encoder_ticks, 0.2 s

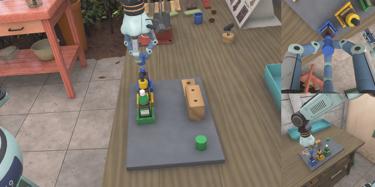R joints -49 28 87 -8 59 -164, 346 408 968, 0 0 -100, -80 -60 0, 20, tips 0 -18 146, 15 9 146, -16 9 147. Torso joints 238. Camera 624 -333 1423, -30 74 -60, 95 28 -12
1489,2369,3037,1956,2718,184,20,0,-18,146,15,9,146,-16,9,147,238

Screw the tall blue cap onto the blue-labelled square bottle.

1491,2380,3046,1955,2699,186,6,0,-8,142,3,2,140,-2,1,139,238
